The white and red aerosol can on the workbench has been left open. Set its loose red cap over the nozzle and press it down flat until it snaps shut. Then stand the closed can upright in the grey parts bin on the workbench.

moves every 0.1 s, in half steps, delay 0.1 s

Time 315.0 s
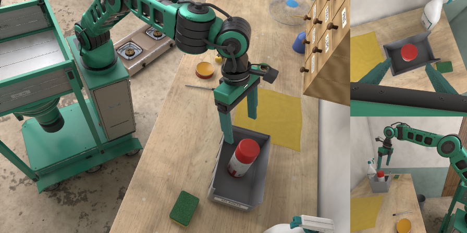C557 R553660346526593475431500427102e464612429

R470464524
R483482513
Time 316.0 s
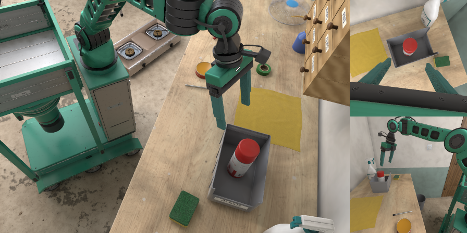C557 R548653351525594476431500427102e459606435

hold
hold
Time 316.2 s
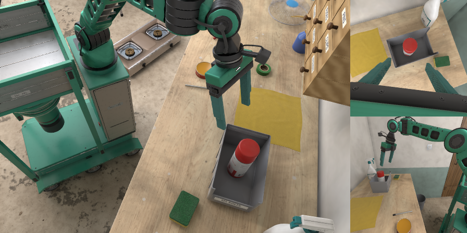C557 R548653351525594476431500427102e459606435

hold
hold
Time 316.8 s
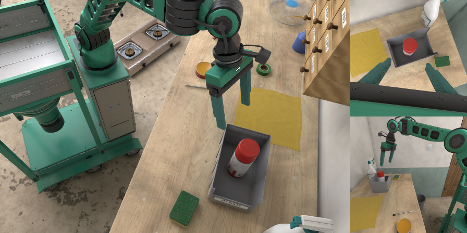C557 R548653351525594476431500427102e459606435

done
